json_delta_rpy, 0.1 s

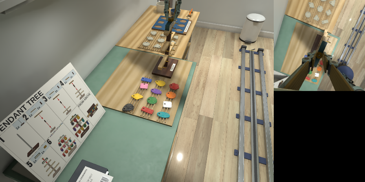R 914 -349 1201, 0 0 -100, -90 -44 0, 25. Base. Camera 479 644 1656, 40 -61 -68, -84 -55 0

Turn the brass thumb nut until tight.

{"arm": {"position": {"x": 0.0, "y": 0.0, "z": -0.9}, "rotation": {"roll": 0.0, "pitch": 0.0, "yaw": -8.6}, "grip": 0.09}}
